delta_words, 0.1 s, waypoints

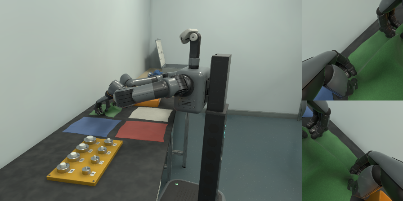R -283 508 1608, 0 100 0, -100 0 1, 9, tips 19 42 118, 25 62 122, 6 73 123, -15 72 121. L -314 509 1442, 0 100 1, 95 1 -32, 8, tips 19 -42 118, 25 -65 123, 6 -70 123, -15 -72 121. Base. Camera 523, 0 28 96, 100 -2 0

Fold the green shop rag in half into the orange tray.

R left 1 down 2 tipaway 0 close 2t500498501i500498500m500494500r501493500 L left 2 tipleft 1 open 1t499504502i500503499m500503500r501507500 B500500500
